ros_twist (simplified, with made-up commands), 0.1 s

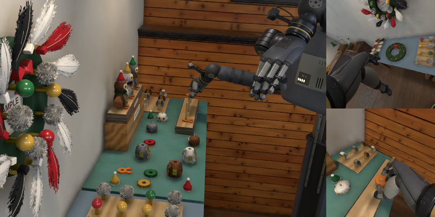R 54 -686 115, 29 -24 -92, -59 -81 2, 19, tips 17 22 107, 17 69 108, 6 44 68, -10 42 60, -21 40 55. L 554 134 482, 0 0 -100, -100 0 0, 96, tips 15 12 123, 21 -106 124, 4 -106 125, -13 -107 122, -28 -104 102. Base. Camera 1332 672 775, -59 -72 -37, -79 62 5

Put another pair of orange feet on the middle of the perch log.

right_twist: {linear: {x: 0.000, y: -0.001, z: -0.067}, angular: {x: 0.00, y: 0.00, z: 0.00}}
right_gripper: {position: 0.017}
right_thumb: {thumb_x: 0.000, thumb_y: 0.000, thumb_z: 0.000}
right_index: {index_x: 0.000, index_y: 0.000, index_z: 0.000}
right_middle: {middle_x: 0.000, middle_y: 0.000, middle_z: 0.000}
right_ring: {ring_x: 0.000, ring_y: 0.000, ring_z: 0.000}
right_little: {little_x: 0.000, little_y: 0.000, little_z: 0.000}
left_twist: {linear: {x: 0.000, y: 0.000, z: 0.000}, angular: {x: 0.00, y: 0.00, z: 0.00}}
left_gripper: {position: 0.096}
left_thumb: {thumb_x: 0.000, thumb_y: 0.000, thumb_z: 0.000}
left_index: {index_x: 0.000, index_y: 0.000, index_z: 0.000}
left_middle: {middle_x: 0.000, middle_y: 0.000, middle_z: 0.000}
left_ring: {ring_x: 0.000, ring_y: 0.000, ring_z: 0.000}
left_little: {little_x: 0.000, little_y: 0.000, little_z: 0.000}
cmd_vel: {linear: {x: 0.000, y: 0.000}, angular: {z: 0.00}}
